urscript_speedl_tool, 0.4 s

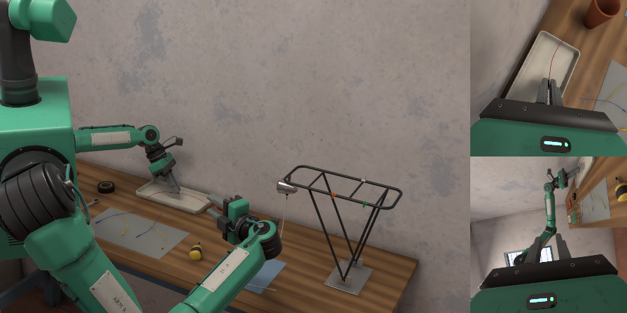R -39 778 1382, -62 0 78, 0 100 0, 30. L -177 989 1859, 48 86 -19, -23 -9 -97, 5. Camera 1796, 1 42 91, 100 -3 0

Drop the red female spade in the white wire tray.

speedl(in_tool([0.000, 0.000, 0.000, 0.00, 0.00, 0.00]), a=5) # right
rq_move(186) # right
speedl(in_tool([-0.030, -0.009, 0.044, 0.08, -0.10, 0.12]), a=5) # left
rq_move(255) # left
